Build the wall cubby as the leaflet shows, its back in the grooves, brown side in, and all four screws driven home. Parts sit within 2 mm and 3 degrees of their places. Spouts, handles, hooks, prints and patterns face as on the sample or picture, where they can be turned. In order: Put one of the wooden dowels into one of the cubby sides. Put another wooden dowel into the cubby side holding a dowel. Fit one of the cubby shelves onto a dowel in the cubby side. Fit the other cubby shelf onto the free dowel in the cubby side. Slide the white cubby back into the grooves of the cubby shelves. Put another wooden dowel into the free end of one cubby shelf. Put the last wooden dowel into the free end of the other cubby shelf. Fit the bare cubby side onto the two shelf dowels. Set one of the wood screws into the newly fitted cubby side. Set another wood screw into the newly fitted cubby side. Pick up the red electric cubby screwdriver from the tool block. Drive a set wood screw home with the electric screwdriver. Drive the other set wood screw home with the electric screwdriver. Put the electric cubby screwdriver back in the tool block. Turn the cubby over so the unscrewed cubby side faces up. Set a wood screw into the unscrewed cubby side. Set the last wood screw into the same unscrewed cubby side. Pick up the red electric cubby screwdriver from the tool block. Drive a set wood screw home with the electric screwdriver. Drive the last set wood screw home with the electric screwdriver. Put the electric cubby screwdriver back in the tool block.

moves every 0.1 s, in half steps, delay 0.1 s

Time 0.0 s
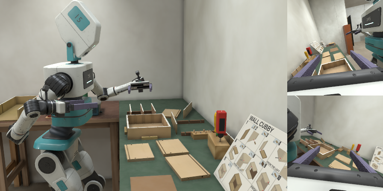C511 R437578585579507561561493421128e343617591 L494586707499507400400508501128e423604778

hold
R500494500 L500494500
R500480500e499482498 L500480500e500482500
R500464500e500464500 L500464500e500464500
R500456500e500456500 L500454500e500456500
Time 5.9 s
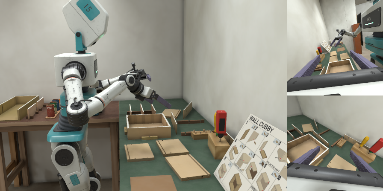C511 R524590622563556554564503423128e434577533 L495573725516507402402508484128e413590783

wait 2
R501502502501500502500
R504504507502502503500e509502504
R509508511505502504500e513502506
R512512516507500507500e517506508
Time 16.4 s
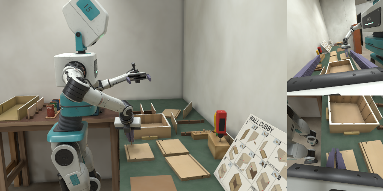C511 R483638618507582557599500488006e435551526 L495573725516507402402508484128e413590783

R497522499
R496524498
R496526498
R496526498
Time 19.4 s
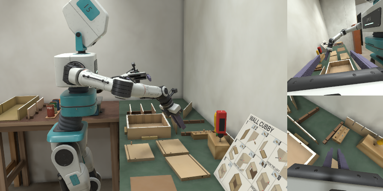C511 R557627638548582531553501415018e479556560 L495573725516507402402508484128e413590783

R539500506499514498500
R518500503499506498500
hold
hold
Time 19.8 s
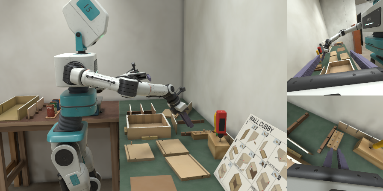C511 R567627641552582525543500410018e484557568 L495573725516507402402508484128e413590783

hold
hold
hold
R499502498
hold
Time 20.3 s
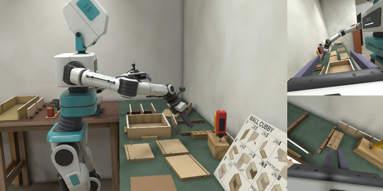C511 R567627641552582524543500410018e484557568 L495573725516507402402508484128e413590783

hold
hold
R512508504
R525514510
R531520516
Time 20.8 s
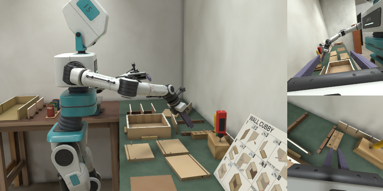C511 R568628641552582524543500410018e484557569 L495573725516507402402508484128e413590783

R532524517
R530526514
R523526509
R510522505
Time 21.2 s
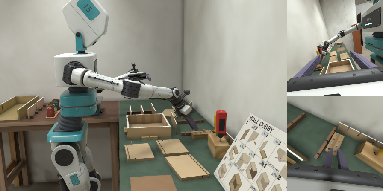C511 R575633644552582524543500410018e487560577 L495573725516507402402508484128e413590783

R506518501500502500482
R503514501
R500510500
hold
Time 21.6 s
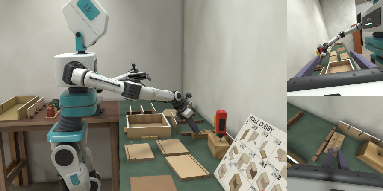C511 R576637645552582524542500409018e487563580 L495573725516507402402508484128e413590783

hold
hold
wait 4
R500498500
R500494500
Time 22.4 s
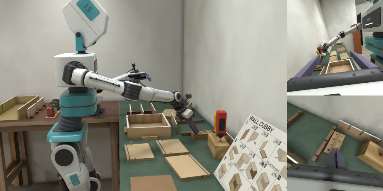C511 R576637645552582524542500409006e487563580 L495573725516507402402508484128e413590783

R500486500
R500478500
R497470499
R492464495500502500500
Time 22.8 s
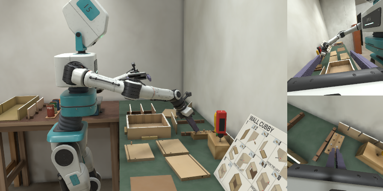C511 R576634645552582524542500409006e487562580 L495573725516507402402508484128e413590783

R479466482501508502500
R464472469502514503500
R444480453502520503500e480480442
R428488439502528506500e474478436
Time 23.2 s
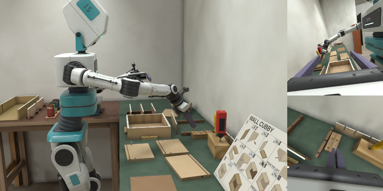C511 R570627640553582521535501406006e486558573 L495573725516507402402508484128e413590783

R419494428501534509500
R416496423501538509500
R414498420500540507500
R413500418499542506500
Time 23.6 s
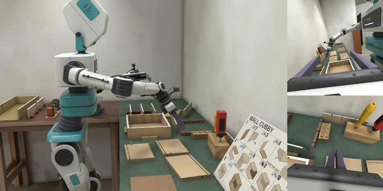C511 R553625624553585508509503400006e478554558 L495573725516507402402508484128e413590783

R413498418499544506500
R413500418499546506500
R410502417496548505500e465492463
R410504417496548505500
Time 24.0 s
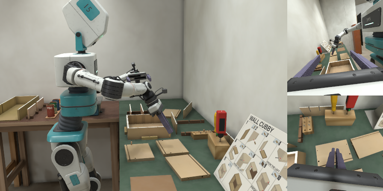C511 R534624606550586490476503403006e469554546 L495573725516507402402508484128e413590783

R409506420497548502500
R406510422496548500500
R407514424493548500500
R407520428493546500500
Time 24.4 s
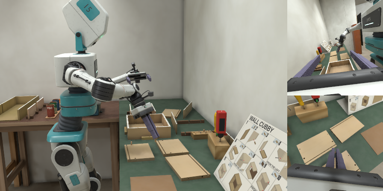C511 R516625590544586474447501415006e460554539 L495573725516507402402508484128e413591783

R414524436494540499500
R423526442493536497500
R438526454495528496500e480504491
R454524468496520498500
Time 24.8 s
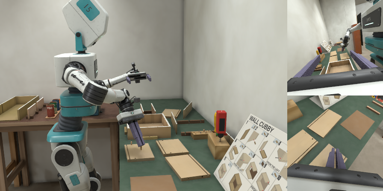C511 R496630575535583456422500437006e452556534 L495573725516507402402508484128e413591783

R470518479497514499500
R484512486
R494506494500504500500
hold
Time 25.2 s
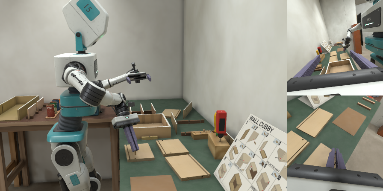C511 R490634570532582452417500444006e450557533 L495573725516507402402508484128e413591783

R500500500500500500500
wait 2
R502506499
R501512497
R501516497
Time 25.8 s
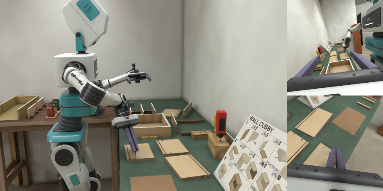C511 R490635570532582452417500445006e450557533 L495573725516507402402508484128e413591783

R502516499
R502514499
R500512500
R500508500
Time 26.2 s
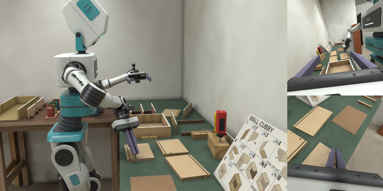C511 R491638570532582452417500445006e450558533 L495573725516507402402508484128e413591783

R500506500
hold
hold
R500510500
R500518500
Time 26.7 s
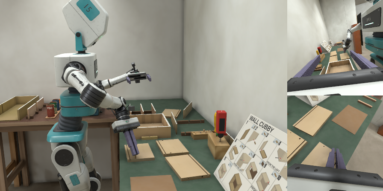C511 R491639570532582452417500445006e450559534 L495573725516507402402508484128e413590783

R498522501
R498526501
R498526501
R496526500
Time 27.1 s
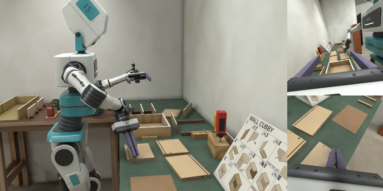C511 R491640570532581451417500445006e451560534 L495573725516507402402508484128e413590783

R496528500
hold
hold
R498522501
R498514501505498504516
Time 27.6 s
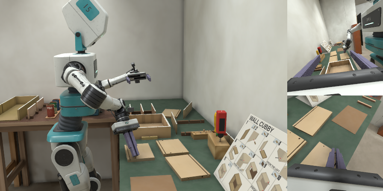C511 R491640570533580451416501445006e451560534 L495573725516507402402508484128e413591783

R500510500
R500506500
R500502500502500503500
R500498500
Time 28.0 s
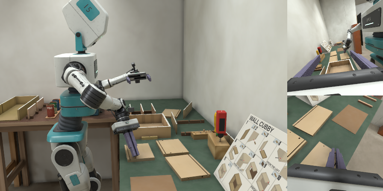C511 R491640570532581452417500445014e451560534 L495573725516507402402508484128e413591783

R503484501
R503476501501504502540
R510472501502512503540
R517472501503522505540
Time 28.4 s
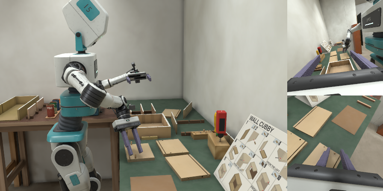C511 R491637570531582452416500446043e450559534 L495573725516507402402508484128e413591783

R525478503504532510540
R533486503503538512540
R533494503503538512540e545500530
R527496505504534510537e540496529
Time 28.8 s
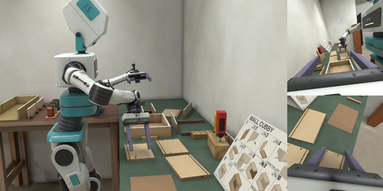C511 R496632570514585449406495466079e457558538 L495573725516507402402508484128e413590783

R519496504503524505500e525502520
R514498503502516503500e515504512
hold
hold
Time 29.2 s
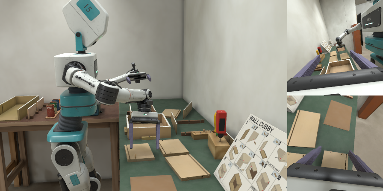C511 R501632571498586449402489486116e463558542 L495573725516507402402508484128e413590783

hold
hold
hold
hold
R500512500
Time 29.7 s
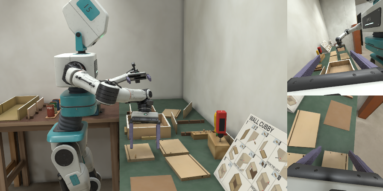C511 R501632571499586449402490485116e464558542 L495573725516507402402508484128e413591783

R502526499
R502532499
R500534500
R499532498
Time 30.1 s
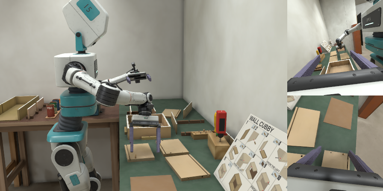C511 R501637571499586449402490485116e464560543 L495573725516507402402508484128e413591783

R499526498500500500460
R500518500500500500460
R500514500500500500460
hold
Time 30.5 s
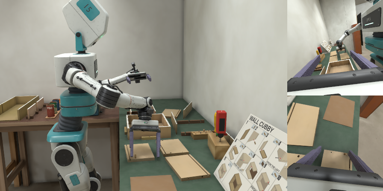C511 R501642571498586449402489485116e464562544 L495573725516507402402508484128e413590783

R501502502
R501500502500500500460
R500500500500500500460
R500500500500500500460
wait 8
R504500500500488500500
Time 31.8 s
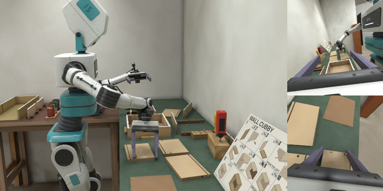C511 R501643571498586449402489485096e464563544 L495573725516507402402508484128e413591783

R509500499500476500500
R513500499500468500500
R516500499500462500500
R517500501503458501500
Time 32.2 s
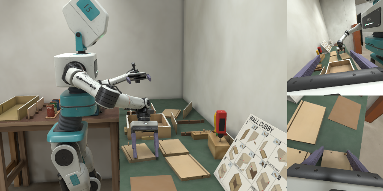C511 R503643571506586449405490471096e463562543 L495573725516507402402508484128e413591783

R518500503503456501500
R518500505500456500500
R516500511500456500500e483484485
R516500514501456502500
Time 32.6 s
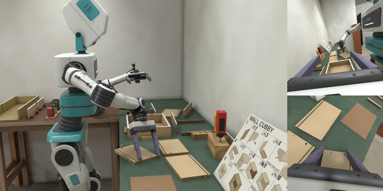C511 R506643571520586453417490445096e459560539 L495573725516507402402508484128e413591783

R515500516501454502500
R512500519501454502500
R510500520501456502500
R509500522501456502500
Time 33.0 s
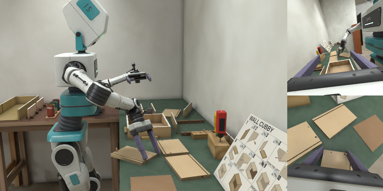C511 R510643575537586465444490417096e455558536 L495573725516507402402508484128e413590783

R508500523500456500500
R504500526500456500500
R503500527499456503500
R503500527499456503500
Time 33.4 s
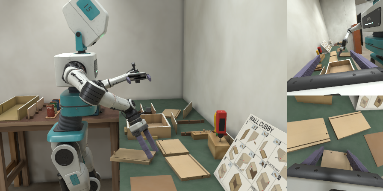C511 R512643580547586479475490404096e449556532 L495573725516507402402508484128e413590783

R500500526500456500500
R497500528500456500500
R495500527498456501500
R494500525498454501500
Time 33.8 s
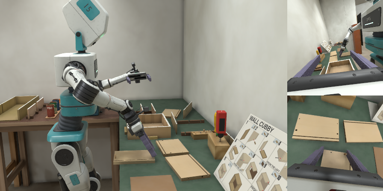C511 R512643586551586496508490401096e444554530 L495573725516507402402508484128e413590783

R492500524498454501500
R488500522498456501500
R484500520498456501500
R483500518498456501500
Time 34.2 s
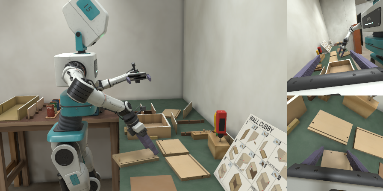C511 R511643591550586511538490408096e439552527 L495573725516507402402508484128e413590783

R481500515498456501500
R477500512498454501500
R475500509498454501500
R474500504498454501500
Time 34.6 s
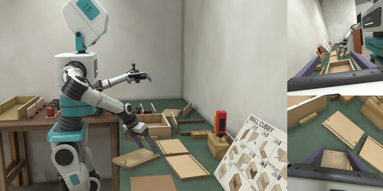C511 R506643595542586529569490429096e434549526 L495573725516507402402508484128e413590783

R472500501498454501500
R472500497497454499500
R470500493497454499500
R468500490498454501500
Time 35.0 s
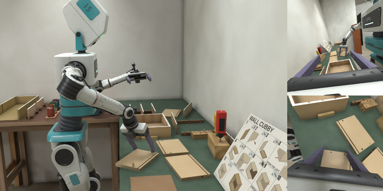C511 R500643595530586541589490456096e430548525 L495573725516507402402508484128e413590783

R467500485500454500500
R468500483499454498500
R468500480497454499500
R469500477497456499500
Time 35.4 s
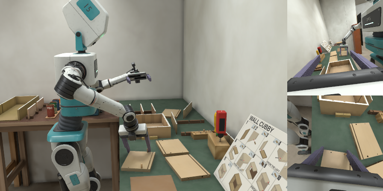C511 R493643592515586550599490488096e428547525 L495573725516507402402508484128e413590783

R473500477499460498520
R478500481499466498500
R485500484497474499500
R489500490498486501500
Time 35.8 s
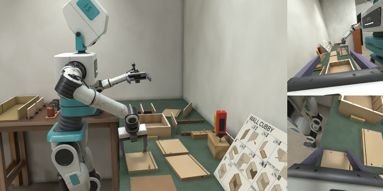C511 R487643588500586552598489518109e429547525 L495573725516507402402508484128e413590783

R497500495500494500500
hold
hold
hold
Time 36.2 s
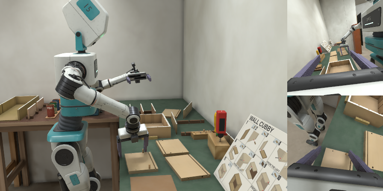C511 R486643586496586551596490525116e429548525 L495573725516507402402508484128e413590783

R500486500
R500470500
R498462501
R498464501
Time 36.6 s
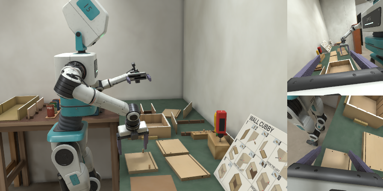C511 R486638586496586551596489525116e428547524 L495573725516507402402508484128e413590783

R500472500
R500480500
hold
hold
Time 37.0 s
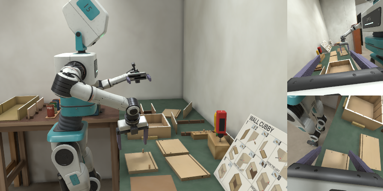C511 R486633586496586551596489525116e425546524 L495573725516507402402508484128e413590783

hold
hold
R500500500 L503500498501500502500
L510502494500500504500
L519502488500500507500
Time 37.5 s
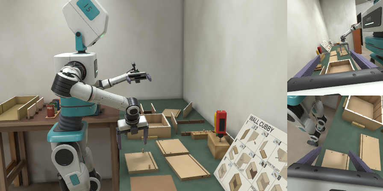C511 R486633586496586551596490525116e425546524 L495573725516507402401507484128e413590783

L525504484501500509500e521490503
L531506482503498512500e525486506
L537506479503498517500e531484504
L542508476505498518500e535480504
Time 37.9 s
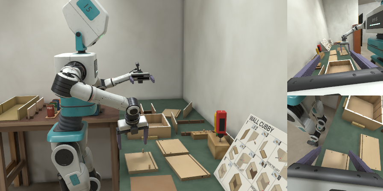C511 R486633586496586551596490525116e425546524 L501574722516509402401500484128e418588783

L546512476507496519500e538474504
L549516476509494522500e540472503
L553518478511492524500e540468503
L556518481512490523500e541462505
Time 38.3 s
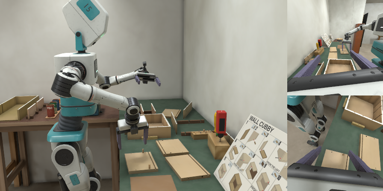C511 R486633586496586551596490525116e425546524 L512577716516518403403483481128e427583784

L558522487515486524500e539456506
L559524496517484523500e536454505
L561524506518480522500e532452506
L563524517520478520500e530444507
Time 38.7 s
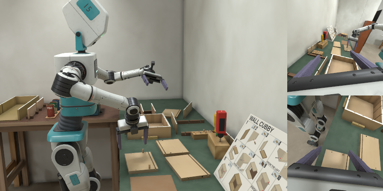C511 R486633586496586551596490525116e425546524 L525582714521532407410469469128e436574785

L561524530522476519500e525444506
L559520541521472518500e520446506
L557518549521472515500e515446505
L556512559519470512500e510448505
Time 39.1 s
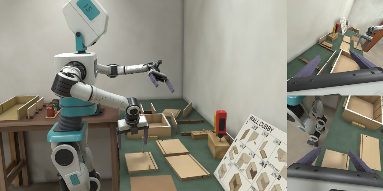C511 R486633586496586551596490525116e425546524 L538587721531549419423463448128e442562786

L552506567518470510500e508448505
L545504571517470508500e503452505
L540498571515472505500e500458504
L534494568512474504500e502462503
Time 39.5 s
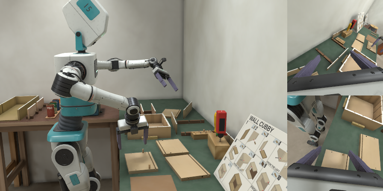C511 R486633586496586551596490525116e425546524 L548588734542560432438465430128e445551786

L529492564511476502500e498466504
L524492556510480501500e496474505
L517492546507484500500e497478499
L513494535506488501500e500484500
